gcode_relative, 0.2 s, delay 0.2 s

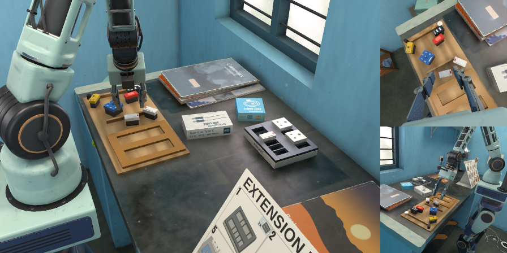R 291 368 93, 9 39 -92, 97 -22 0, 56. Base. Camera 63 -614 705, 32 75 -58, 92 -40 0

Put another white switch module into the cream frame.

G91 G1 X0.0 Y-0.7 Z-0.3
